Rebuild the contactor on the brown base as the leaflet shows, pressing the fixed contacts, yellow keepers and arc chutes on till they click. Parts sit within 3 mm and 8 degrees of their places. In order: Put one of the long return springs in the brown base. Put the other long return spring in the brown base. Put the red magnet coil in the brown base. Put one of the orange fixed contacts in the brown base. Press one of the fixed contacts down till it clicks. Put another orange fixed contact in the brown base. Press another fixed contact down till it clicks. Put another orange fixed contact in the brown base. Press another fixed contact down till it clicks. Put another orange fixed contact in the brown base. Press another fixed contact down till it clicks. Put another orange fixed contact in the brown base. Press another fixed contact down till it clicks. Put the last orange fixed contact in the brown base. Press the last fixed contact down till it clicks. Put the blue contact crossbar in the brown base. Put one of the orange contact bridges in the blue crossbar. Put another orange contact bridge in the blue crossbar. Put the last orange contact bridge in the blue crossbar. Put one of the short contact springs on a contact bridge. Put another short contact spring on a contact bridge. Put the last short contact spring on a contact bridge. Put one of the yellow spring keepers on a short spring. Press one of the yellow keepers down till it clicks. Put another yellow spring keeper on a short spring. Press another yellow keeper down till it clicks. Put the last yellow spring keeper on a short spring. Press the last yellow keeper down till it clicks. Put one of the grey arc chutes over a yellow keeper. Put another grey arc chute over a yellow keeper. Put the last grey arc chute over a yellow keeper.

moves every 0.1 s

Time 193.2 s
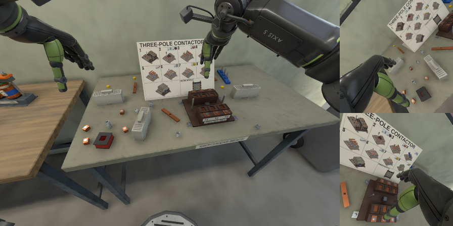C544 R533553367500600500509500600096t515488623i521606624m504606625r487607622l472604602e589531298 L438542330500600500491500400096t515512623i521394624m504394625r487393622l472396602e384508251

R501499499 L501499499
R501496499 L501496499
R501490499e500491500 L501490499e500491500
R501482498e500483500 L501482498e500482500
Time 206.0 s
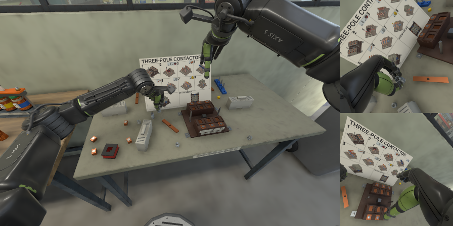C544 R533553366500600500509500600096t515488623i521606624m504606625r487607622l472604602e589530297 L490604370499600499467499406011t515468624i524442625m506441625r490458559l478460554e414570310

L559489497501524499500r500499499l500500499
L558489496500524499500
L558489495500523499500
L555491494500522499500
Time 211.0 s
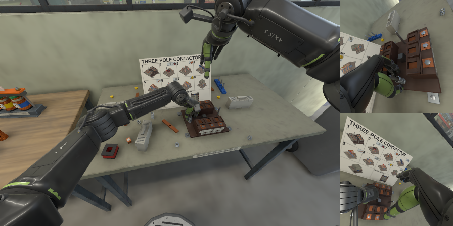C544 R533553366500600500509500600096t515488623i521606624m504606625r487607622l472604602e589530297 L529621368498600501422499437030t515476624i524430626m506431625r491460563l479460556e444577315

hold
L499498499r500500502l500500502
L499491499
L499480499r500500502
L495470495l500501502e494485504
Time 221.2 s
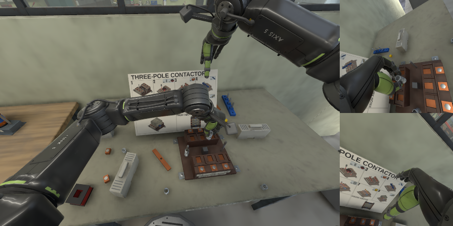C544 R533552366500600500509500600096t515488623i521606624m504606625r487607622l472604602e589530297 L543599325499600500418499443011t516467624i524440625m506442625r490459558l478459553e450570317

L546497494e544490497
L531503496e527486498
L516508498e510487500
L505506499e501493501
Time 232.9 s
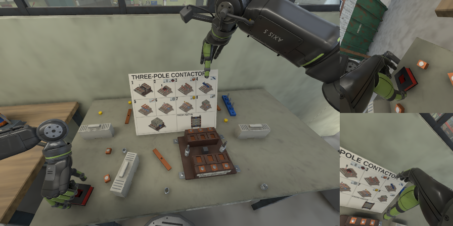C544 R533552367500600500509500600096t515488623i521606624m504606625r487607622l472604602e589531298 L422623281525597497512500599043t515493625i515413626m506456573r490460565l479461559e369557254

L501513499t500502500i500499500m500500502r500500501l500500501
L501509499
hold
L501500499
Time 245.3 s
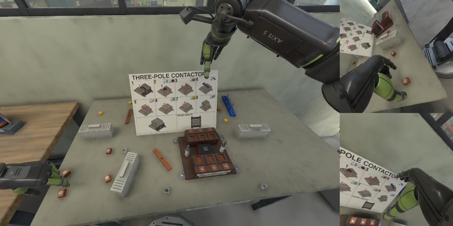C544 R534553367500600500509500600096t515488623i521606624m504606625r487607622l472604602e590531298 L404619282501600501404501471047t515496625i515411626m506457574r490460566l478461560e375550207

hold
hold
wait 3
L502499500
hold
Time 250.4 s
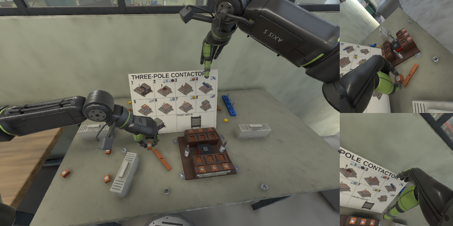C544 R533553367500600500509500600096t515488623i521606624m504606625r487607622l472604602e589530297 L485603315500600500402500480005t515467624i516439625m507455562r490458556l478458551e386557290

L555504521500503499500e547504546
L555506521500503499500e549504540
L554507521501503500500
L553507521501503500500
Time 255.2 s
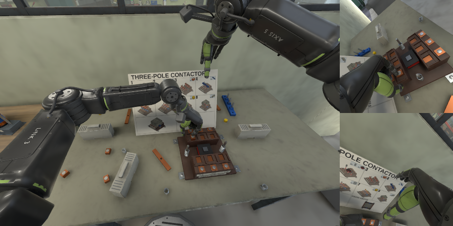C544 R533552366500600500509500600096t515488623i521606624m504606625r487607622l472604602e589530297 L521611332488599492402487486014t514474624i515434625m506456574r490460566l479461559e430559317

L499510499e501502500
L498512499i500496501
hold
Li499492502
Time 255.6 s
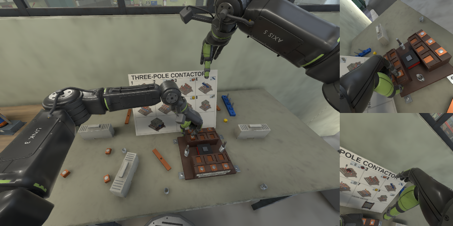C544 R533553367500600500509500600096t515488623i521606624m504606625r487607622l472604602e589531298 L522612333489599492402488486013t514475624i516437624m506457574r490460566l479461559e430560317

L497510498i499491502
Li499490502
L496508498t501505500i499483502
L494498497i499482502
L489487495499499502500i498481502
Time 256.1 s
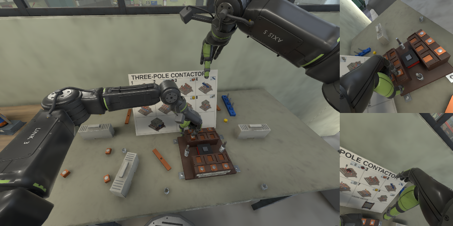C544 R533553367500600500509500600096t515488623i521606624m504606625r487607622l472604602e589531298 L520612333488599492402487486020t515478624i516429625m506457574r490460566l479461559e429559317

L473487491499494500500i498486501
L454492487499490498500i500502500
L443497484499489497500i501509500e443500476
L443498484499489497500e443498470
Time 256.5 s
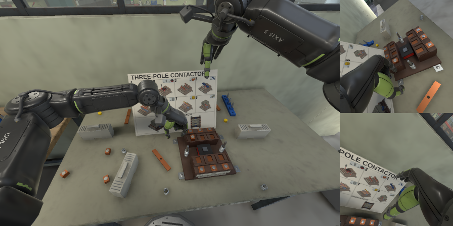C544 R533552366500600500509500600096t515488623i521606624m504606625r487607622l472604602e589530297 L503608327492599489404489474025t515480624i515422626m506457574r490460566l479461559e410558309

L444499485498488498500
L445500485498488498500
L445501485498488498500
L446501485498489498500
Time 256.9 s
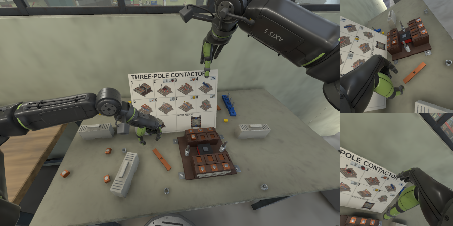C544 R533552367500600500509500600096t515488623i521606624m504606625r487607622l472604602e589530297 L479608321498599486410492456024t515480624i515426626m506457574r490460566l479461559e387558291

L445501484498489498500
L445502484499489498500
L445504485499488498500
L445504485499488498500
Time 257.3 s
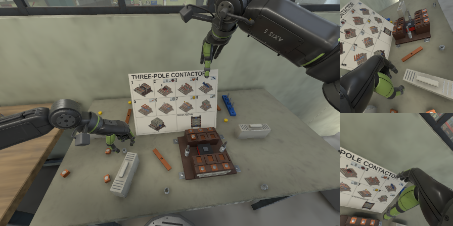C544 R533552367500600500509500600096t515488623i521606624m504606625r487607622l472604602e589530298 L454610315505599485419495441024t515480624i515426626m506457574r490460566l479461559e371556263

L445505485499489498500
L446505485499489498500
L446506485499488497500e498492445
L446507485499488497500e502494447
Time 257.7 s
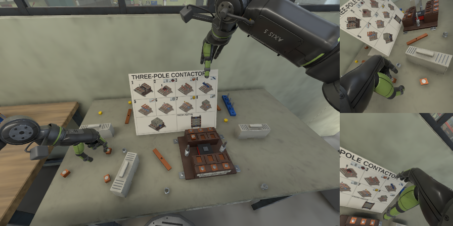C544 R533552367500600500509500600096t515488623i521606624m504606625r487607622l472604602e589531298 L430612308512598485431497428024t515480624i515426626m506457574r490460566l479461559e368552236

L446507485500489498500e505495453
L446508484500489498500e507497459
L450507485500489498500
L455506487499490498500
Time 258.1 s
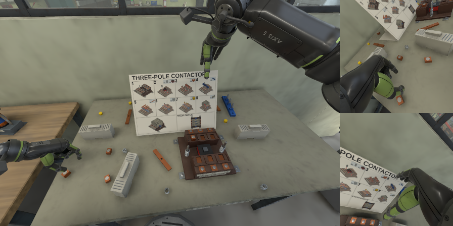C544 R533553367500600500509500600096t515488623i521606624m504606625r487607622l472604602e590531298 L406617302519598488445500417024t515480624i515426626m506457574r490460566l479461559e371552218

L468506490499493499500
L480506494500496500500
L491503497
hold
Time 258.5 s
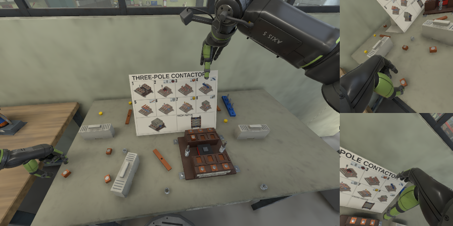C544 R534553367500600500509500600096t515488623i521606624m504606625r487607622l472604602e590531298 L396620300521597489451501413024t515480624i515426626m506457574r490460566l479461559e372552214

L501499499500500500500
hold
hold
L502507499t500501500i500502499
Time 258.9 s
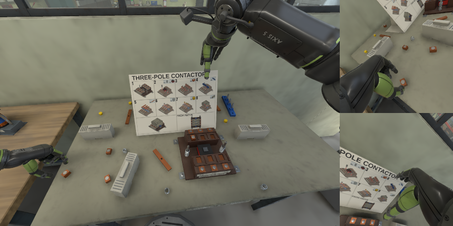C544 R534553367500600500509500600096t515488623i521606624m504606625r487607622l472604602e590531298 L396620300521597489451501413024t515480624i515426626m506457574r490460566l479461559e372552214

L503516499500499500500t500496500i500506499r500500499
L502520500t500498500i500502500r500501500
L501518500t500496500i500504500r500500499
L501513499t499500500i500499500r500500501
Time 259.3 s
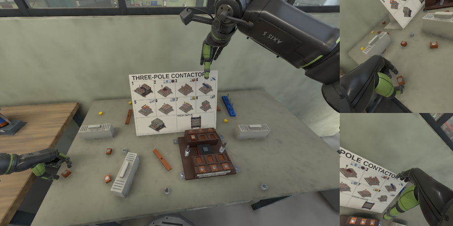C544 R534553367500600500509500600096t515488623i521606624m504606625r487607622l472604602e590531298 L397628300522597489452500413019t515477624i515430625m506457574r490460566l479461559e371553216

L501509499
L501504499t500501500
hold
hold
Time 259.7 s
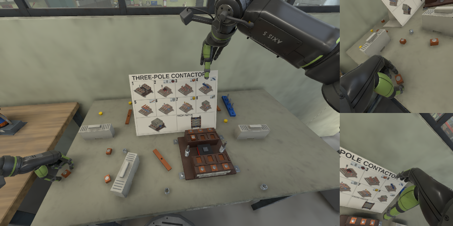C544 R534553367500600500509500600096t515488623i521606624m504606625r487607622l472604602e590531298 L397631300521597489452501412020t515478624i515429625m506457574r490460566l479461559e371553217

Lt500495500i500504500
hold
Lt500495500i500504500
Lt500496500i500504500
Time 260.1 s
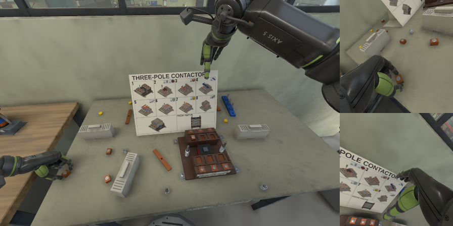C544 R534553367500600500509500600096t515488623i521606624m504606625r487607622l472604602e590531298 L397631300521597489452501412013t515473624i515433625m506457574r490460566l479461559e371553217

Lt500496500i500504500
Lt500496500i500504500
Lt500499500i500501500
Lt500494498i500506498m500500499r500500498l500500499
Lt501489497i501510497m500500497r500500497l500500497
Lt501488496i502512496r500500497l501500497
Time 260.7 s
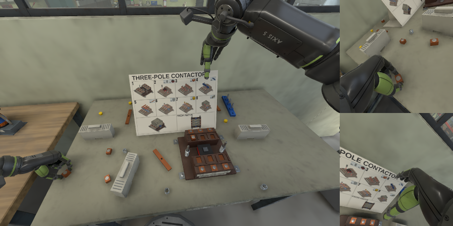C544 R534553367500600500509500600096t515488623i521606624m504606625r487607622l472604602e590531298 L397631300521597489452500412009t515470624i515436625m507456572r490460564l478461557e371553217

Lt501487497i502512497m500500497r500500497
Lm500500497r500500497l501499498
Lm500500497r500500497l500500498
Lt501488496m500500497r500500497l500500498
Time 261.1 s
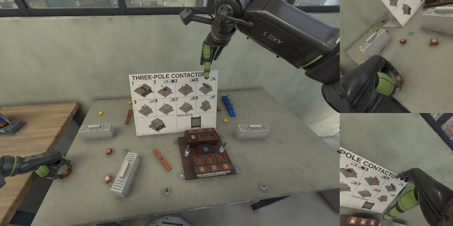C544 R534553367500600500509500600096t515488623i521606624m504606625r487607622l472604602e590531298 L397631300521597489452501412009t515470624i515436625m507456568r490460561l479460555e371553217

Lm500500497r500500497l500500498
L502497500
L508488502500499500500m500500497r500499498l500499498
L517478504500498500500
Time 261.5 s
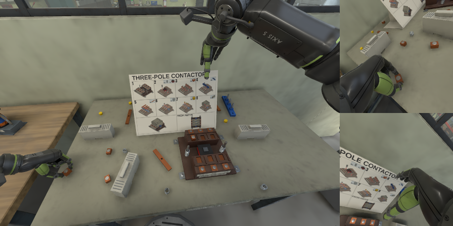C544 R534553367500600500509500600096t515488623i521606624m504606625r487607622l472604602e590531298 L399627301522597489453501412009t515469624i515436625m507456565r490460558l479460552e371552217

L531470509500496501500
L542467514500494501500m500499498r500499499l500499499e498492507
L548466517500493500500e497497516
L548466517500493499500
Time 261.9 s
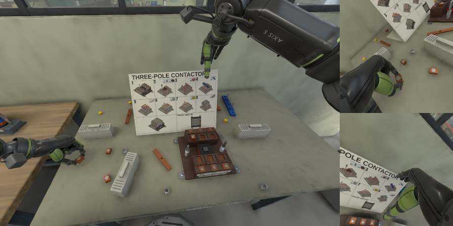C544 R534552367500600500509500600096t515488623i521606624m504606625r487607622l472604602e589530298 L417612307521597491460500408009t515469624i515436625m507455562r490459557l478458551e370548220

L548467516500493499500r499499499
L548466516500493500500
L548466516500493500500
L549467515500493499500
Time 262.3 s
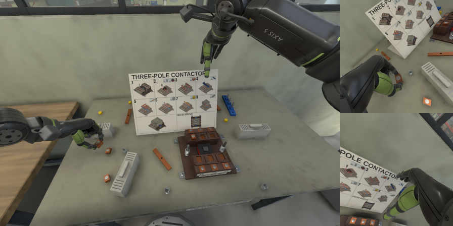C544 R533552367500600500509500600096t515488623i521606624m504606625r487607622l472604602e589530298 L438598315522597493470500405009t515469624i515436625m507455562r490458556l478458551e368550236

L551471513500493499500
L554475511500492499500
Re500499500 L557482508500492500500e521506579
L560489504500492500500e532501582
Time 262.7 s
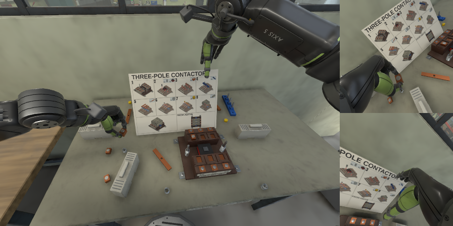C544 R533552367500600500509500600096t515488623i521606624m504606625r487607622l472604602e589530298 L462589320523597496481500402009t515469624i515436625m507455562r490458556l478458551e373555267

L561497499500492500500
L560505494500492500500
L558512490500493500500
L557517488500493499500
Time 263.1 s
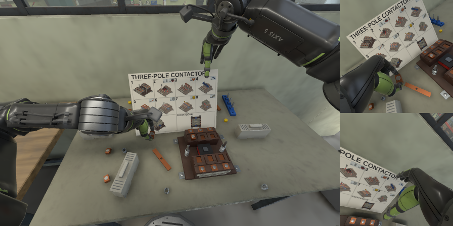C544 R533552367500600500509500600096t515488623i521606624m504606625r487607622l472604602e589530297 L487593317523597498492500400009t515469624i515435625m507455562r490458556l478458551e395556299

L556519487501493499500e572510545
L556521485501493500500e576511537
L556521485500494500500e577508526
L555521485500494500500e574492518
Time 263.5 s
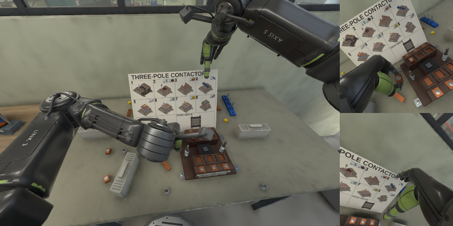C544 R533553367500600500509500600096t515488623i521606624m504606625r487607622l472604602e589531297 L512603312523597501502500400009t515469624i515435625m507455562r490458556l478458551e428561316

L550518486500494500500e566488510
L544519487500495500500e559500502
L530517491500496499500
L514515495
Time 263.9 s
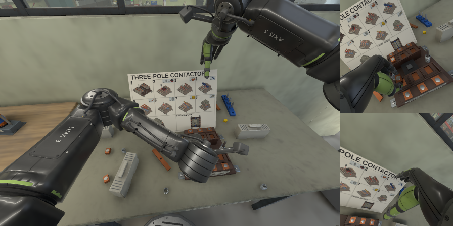C544 R533553367500600500509500600096t515488623i521606624m504606625r487607622l472604602e588530297 L528611308523597503510500400009t515469624i515435625m507455562r490458556l478458551e452560318

L503508498
hold
L499499499
hold
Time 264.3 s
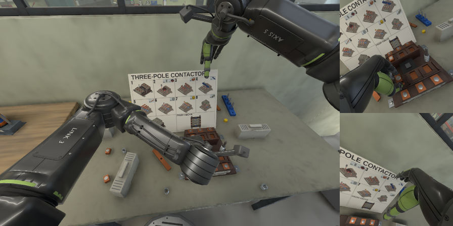C544 R533553367500600500509500600096t515488623i521606624m504606625r487607622l472604602e589530297 L529613307523597503510500400009t515469624i515435625m507455562r490458556l478458551e454562318

hold
hold
L498499499
hold
L498499499
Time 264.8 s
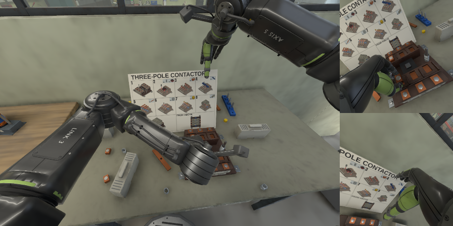C544 R533553367500600500509500600096t515488623i521606624m504606625r487607622l472604602e589530297 L528613307523597503509500400009t515469624i515435625m507455562r490458556l478458551e453562318

hold
hold
L500500498496500503500
L500501498492500506500
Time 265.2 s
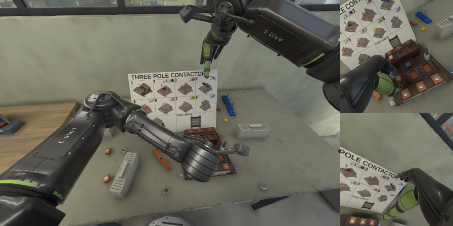C544 R533553367500600500509500600096t515488623i521606624m504606625r487607622l472604602e589530297 L528613307520598498510496401009t515469624i515435625m507455562r490458556l478458551e454562318

L500502499493500506500
L500502500495500504500
L501501501
L501500501500500501500
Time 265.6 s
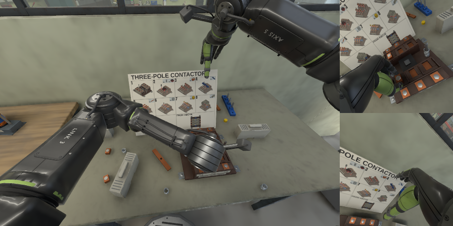C544 R533553367500600500509500600096t515488623i521606624m504606625r487607622l472604602e589530297 L529614307515599492510491401009t515469624i515436625m507455562r490458556l478458551e454562318

L501499501
L501499501
L500500499503500496500t501489497i502513496r500499500
L498502498506500493500
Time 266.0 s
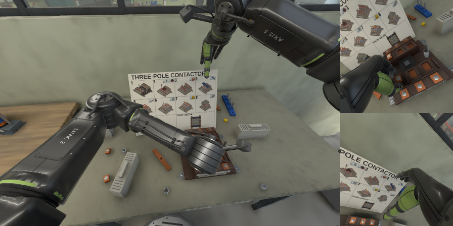C544 R533553367500600500509500600096t515488623i521606624m504606625r487607622l472604602e589530298 L529615308518598496510494401009t515470624i515436625m507455562r490457556l478458551e455563318

L497502498507500492500
L497502497506500493500
hold
hold
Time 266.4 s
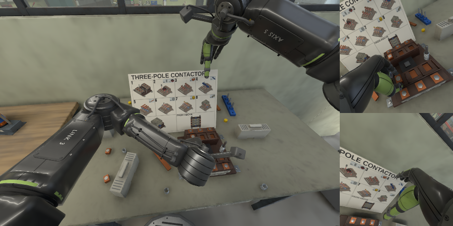C544 R533553367500600500509500600096t515488623i521606624m504606625r487607622l472604602e589530297 L528615307525597502509499400009t515470624i515436625m507455562r490457556l478458551e452565318

hold
Lt501494499i501506499
L500500499t501500500i500501500
Lt500502500i500498500
Lt500503500i500498500
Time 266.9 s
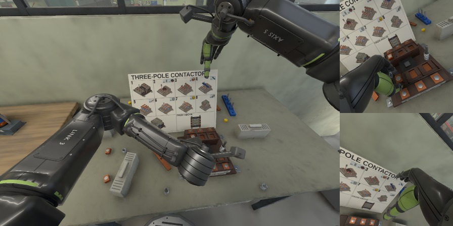C544 R533553367500600500509500600096t515488623i521606624m504606625r487607622l472604602e589530297 L528615307525597502509499400011t515471624i515435625m507455562r490457556l478458551e452565318

Lt500503500
hold
Lt500503501
Lt500504501
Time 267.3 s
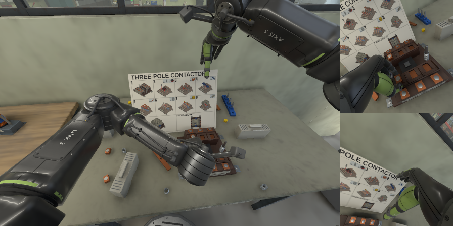C544 R533553367500600500509500600096t515488623i521606624m504606625r487607622l472604602e589530297 L528615307525597502509499400012t514471623i515434625m507455562r490457556l478458551e452565318

L500495499e500494501
L500488499t501505501
L501485494496501501500t501504500
L503488487489502504500t500501500i500499500m500501504r500501502l500501503
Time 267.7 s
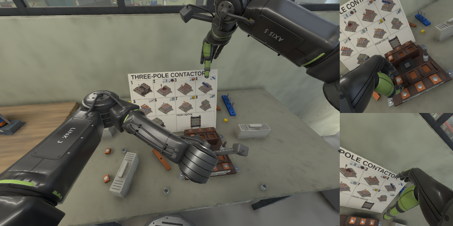C544 R533552367500600500509500600096t515488623i521606624m504606625r487607622l472604602e589530297 L529611306525597499509497400016t515475624i515434625m507455562r490457556l478458551e452562318

L503494487488503504500t500499500m500501506r500502506
L501499493494502502500i500499500m500500506r500501505l501502506
L499504498m500500504
L499508499r500500502l500500503
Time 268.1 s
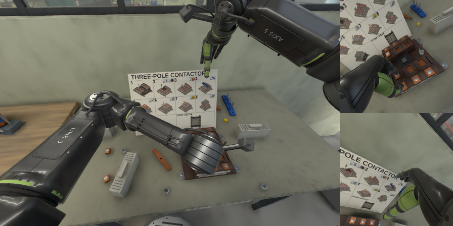C544 R533552367500600500509500600096t515488623i521606624m504606625r487607622l472604602e588530297 L529611303520597488507487401015t515475624i515432625m507456569r490459562l479461557e453562318

L499509499i500499500m499500502r500500502l500500502
L499511498m499500502r500500502
L499512498i499496501m500500502r500500502
Li499495502m500500502
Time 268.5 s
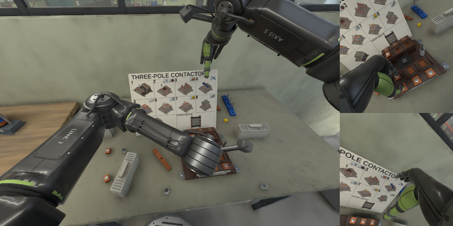C544 R533552367500600500509500600096t515488623i521606624m504606625r487607622l472604602e589530298 L530612304521597490507488401013t515475624i516436624m506457571r490459564l478461559e454563318

Li499493502m500500502r500501501
Li499492503m500500502r500501501
Li498490503
L499504495t500502500i498487503
L497492496i498485503e496489502
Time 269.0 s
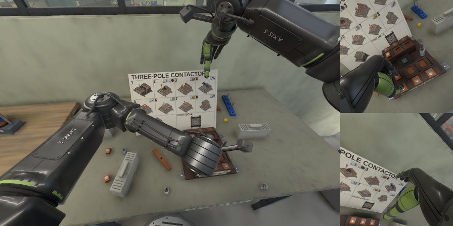C544 R533552367500600500509500600096t515488623i521606624m504606625r487607622l472604602e589530298 L530612304521597490507488401014t515475624i515434625m506457574r490460566l478461559e454563318

L483487501499505499500i498486502e475483503
L462488506500512497500i500497500e441489501
L447493508500516496500i501505499l501500501e419495493
L443497509500516495500i501507499e411499481
